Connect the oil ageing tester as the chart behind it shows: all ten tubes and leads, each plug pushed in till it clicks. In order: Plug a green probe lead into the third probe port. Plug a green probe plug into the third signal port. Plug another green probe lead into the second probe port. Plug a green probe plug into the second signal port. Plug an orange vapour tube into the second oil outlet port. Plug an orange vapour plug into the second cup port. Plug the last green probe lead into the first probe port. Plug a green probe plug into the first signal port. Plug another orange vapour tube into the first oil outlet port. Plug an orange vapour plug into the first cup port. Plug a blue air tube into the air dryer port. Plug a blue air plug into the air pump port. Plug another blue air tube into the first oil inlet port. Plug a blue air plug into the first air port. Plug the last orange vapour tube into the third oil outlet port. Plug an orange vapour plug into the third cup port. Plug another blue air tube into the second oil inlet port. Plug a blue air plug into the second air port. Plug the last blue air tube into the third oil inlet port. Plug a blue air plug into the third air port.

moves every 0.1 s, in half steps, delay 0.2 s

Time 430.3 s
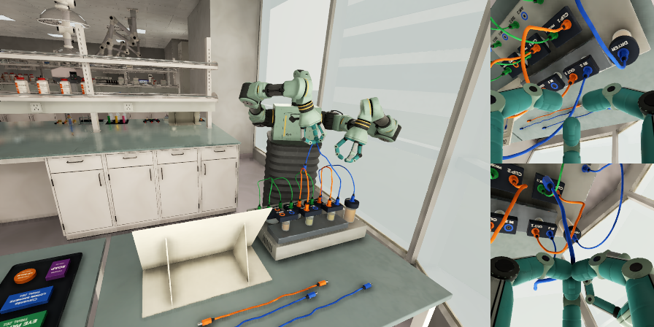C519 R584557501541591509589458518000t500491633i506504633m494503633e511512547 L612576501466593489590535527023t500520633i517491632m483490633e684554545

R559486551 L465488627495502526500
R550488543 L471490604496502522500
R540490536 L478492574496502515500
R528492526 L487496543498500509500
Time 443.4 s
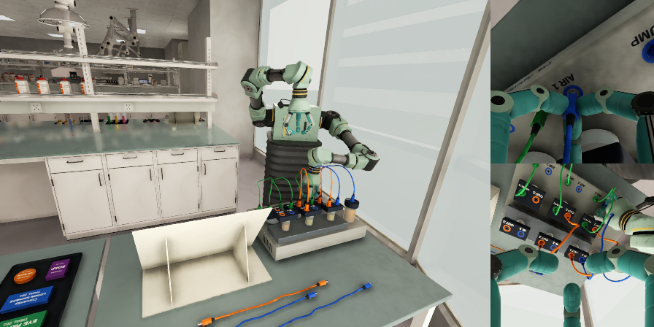C519 R561549502508600503594492534030t500477632i520512633m480511633e512498555 L588641527490599493595512528008t500513632i512494631m492495631e663588544

Lt500484489
hold
L500506503
L500512503
L499518502
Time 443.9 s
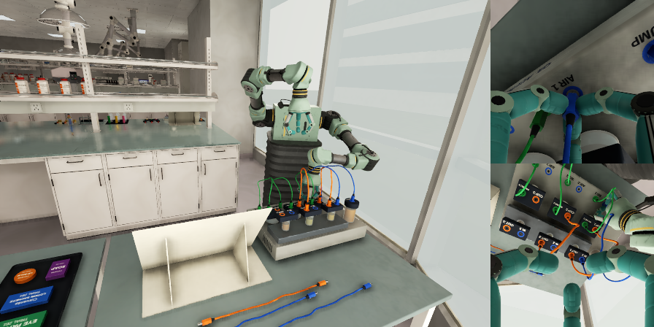C519 R562550502508600503594492534030t500477632i520512633m480511633e512498555 L589641527490599494595512528008t500513632i512494632m492495632e663588544

L499524502
L499524502
hold
L500512503
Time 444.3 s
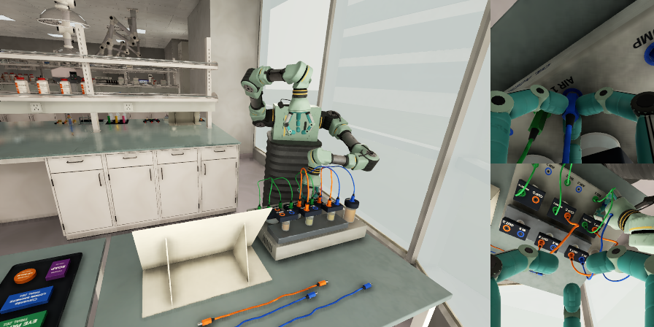C519 R562549502508600503594492534030t500477632i520512633m480511633e512498555 L588643527490599493595512528008t500513632i512494632m492495632e663590544

L500506503
L500502503
hold
hold
hold
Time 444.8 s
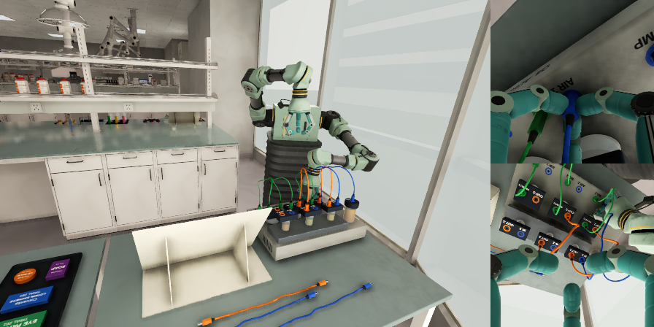C519 R561550502508600503594492534030t500477632i520512633m480511633e512498555 L588643527490599494595511528008t500513632i512494632m492495632e663590544

L500500503t500488492i483509487m516510486
L499498502t500496497i493504496m506504496
Lt500501500i501500500m499500500
L500496503t500502500i502499500m498499500
L502492501t500503500i502498500m498498500
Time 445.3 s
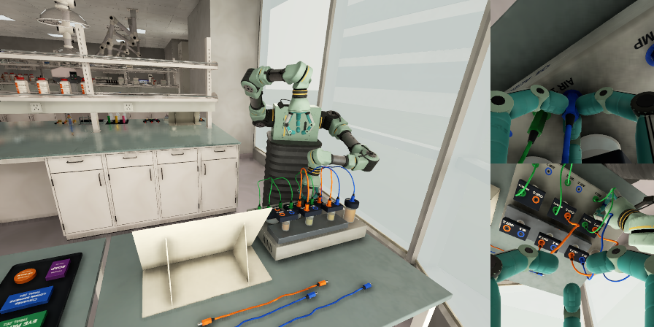C519 R561550502508600503594492534030t500477632i520512633m480511633e512498555 L588643527490599493595511528008t500513632i513495632m492495632e663589544

L502484501t500504500i503497500m497498500
R499498504 L505472504500498500500t500504500i504496500m493496500
L511460506499494502500t500503500
L527452511499484502500i500499500
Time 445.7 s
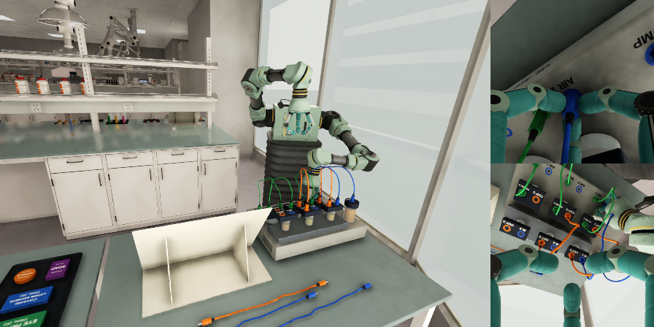C519 R561550502508600503594492534030t500477632i520512633m480511633e512498555 L589642527490599494595511528016t500517632i516492632m489493632e663589544

L542448515500472500500m498499501
L549444518500464500500
L548438517500460500500i500500501
L536428512500460500500
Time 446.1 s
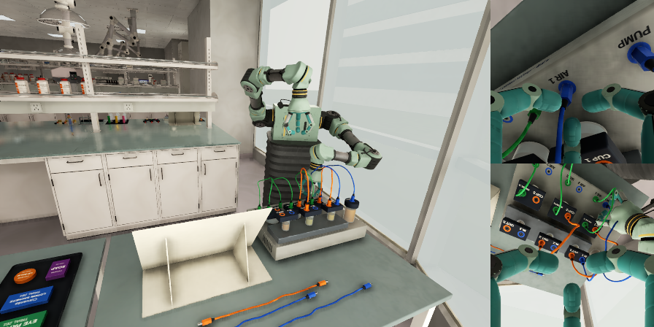C519 R561550502508600503594492534030t500477632i520512633m480511633e512498555 L593635528490599492592512537023t500519632i517490632m483490632e668585544

L521414509501466498500
L506396505501476498500
L500382503500486500500
L498372503
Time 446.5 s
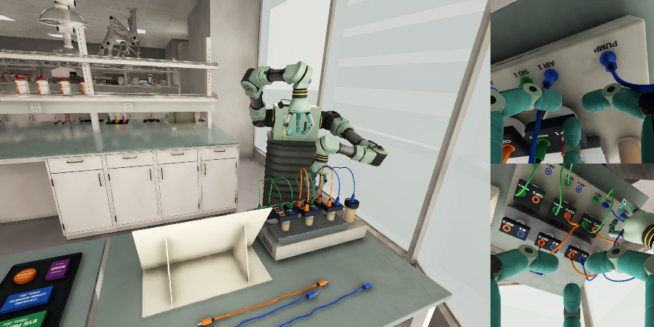C519 R562550502508600503594492534030t500477632i520512633m480511633e512498555 L599623530492599490582512556023t500519632i517490633m483490633e671578542

L499366502
L500366503
L500374503
L500398503
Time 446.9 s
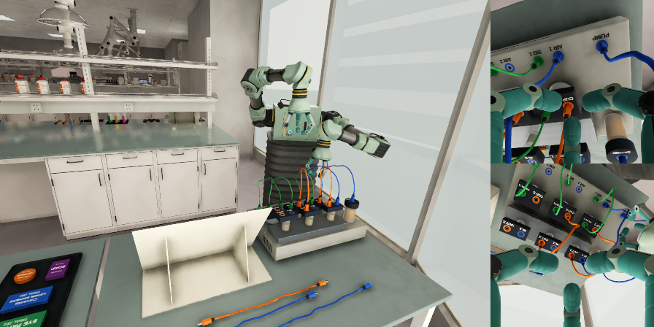C519 R561550502508600503594492534030t500477632i520512633m480511633e512498555 L599603530492599490580513559023t500519632i517490633m483490633e669564539

L498426503
L499456502
hold
hold
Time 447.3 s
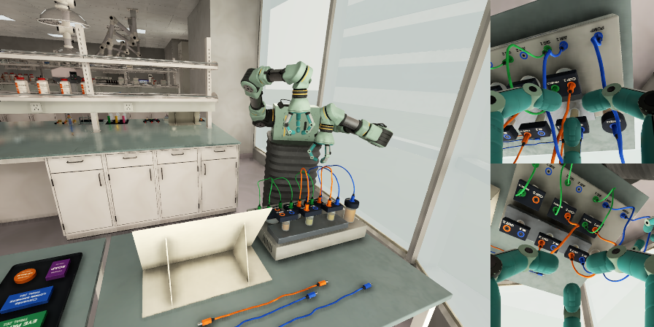C519 R561550502508600503594492534030t500477632i520512633m480511633e512498555 L599587530492599490580512559023t500519632i517490633m483490633e668554537

hold
hold
hold
L499484504500504500500
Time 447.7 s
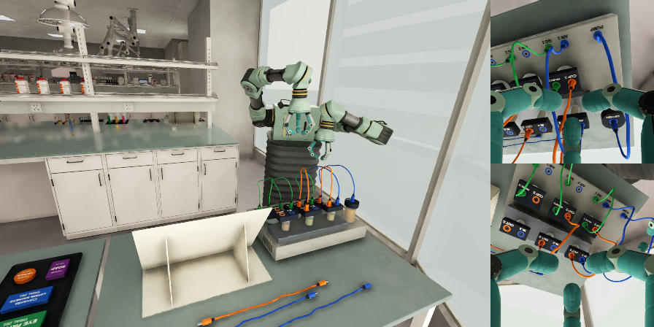C519 R561550502508600503594492534030t500477632i520512633m480511633e512498555 L599586530492599490580512559023t500519632i517490633m483490633e668553537

L502470504500510503500
L510448507499520504500
L521436511500530507500
L538436519500536507500
